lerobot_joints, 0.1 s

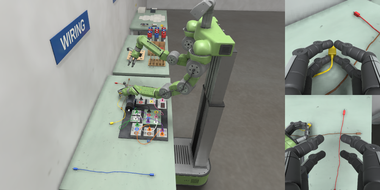R joints 20 -18 97 39 47 -116 111, 570 -339 1067, 41 0 -91, 0 -100 0, 30, tips 18 -23 147, 18 23 146, -18 23 147, -18 -23 147. L joints -31 18 23 34 34 -22 63, 654 -197 847, 64 -57 -51, -67 -74 0, 0, tips 18 10 143, 18 -7 144, -18 -11 147, -18 10 147. Torso joints 762. Base. Camera 338 1302 1925, 6 -80 -59, -100 -8 0
{"right_j1.pos": 19.9, "right_j2.pos": -18.1, "right_j3.pos": 96.8, "right_j4.pos": 38.7, "right_j5.pos": 46.7, "right_j6.pos": -115.8, "right_j7.pos": 111.0, "right_grip.pos": 24, "right_thumb_x.pos": 18.4, "right_thumb_y.pos": -23.2, "right_thumb_z.pos": 146.6, "right_index_x.pos": 18.4, "right_index_y.pos": 23.2, "right_index_z.pos": 146.4, "right_middle_x.pos": -18.4, "right_middle_y.pos": 23.1, "right_middle_z.pos": 146.7, "right_ring_x.pos": -18.4, "right_ring_y.pos": -22.8, "right_ring_z.pos": 146.5, "left_j1.pos": -31.2, "left_j2.pos": 18.3, "left_j3.pos": 23.5, "left_j4.pos": 34.2, "left_j5.pos": 34.0, "left_j6.pos": -22.4, "left_j7.pos": 63.0, "left_grip.pos": 0, "left_thumb_x.pos": 18.4, "left_thumb_y.pos": 9.7, "left_thumb_z.pos": 143.0, "left_index_x.pos": 18.4, "left_index_y.pos": -6.5, "left_index_z.pos": 143.8, "left_middle_x.pos": -18.4, "left_middle_y.pos": -10.8, "left_middle_z.pos": 147.0, "left_ring_x.pos": -18.4, "left_ring_y.pos": 9.9, "left_ring_z.pos": 147.0, "t1.pos": 761.9, "forward.pos": 0.0, "left.pos": 0.0, "turn_left.pos": 0.0}

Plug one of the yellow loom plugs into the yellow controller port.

{"right_j1.pos": 20.2, "right_j2.pos": -17.6, "right_j3.pos": 96.4, "right_j4.pos": 38.4, "right_j5.pos": 46.7, "right_j6.pos": -115.7, "right_j7.pos": 110.7, "right_grip.pos": 24, "right_thumb_x.pos": 18.4, "right_thumb_y.pos": -22.5, "right_thumb_z.pos": 146.5, "right_index_x.pos": 18.4, "right_index_y.pos": 23.3, "right_index_z.pos": 146.4, "right_middle_x.pos": -18.4, "right_middle_y.pos": 22.6, "right_middle_z.pos": 146.6, "right_ring_x.pos": -18.4, "right_ring_y.pos": -23.4, "right_ring_z.pos": 146.5, "left_j1.pos": -29.6, "left_j2.pos": 16.7, "left_j3.pos": 26.5, "left_j4.pos": 37.8, "left_j5.pos": 39.6, "left_j6.pos": -31.9, "left_j7.pos": 61.2, "left_grip.pos": 0, "left_thumb_x.pos": 18.4, "left_thumb_y.pos": 6.7, "left_thumb_z.pos": 142.0, "left_index_x.pos": 18.4, "left_index_y.pos": -2.5, "left_index_z.pos": 141.8, "left_middle_x.pos": -18.4, "left_middle_y.pos": 2.2, "left_middle_z.pos": 140.9, "left_ring_x.pos": -18.4, "left_ring_y.pos": -3.1, "left_ring_z.pos": 141.0, "t1.pos": 762.1, "forward.pos": -0.3, "left.pos": 0.4, "turn_left.pos": 0.0}
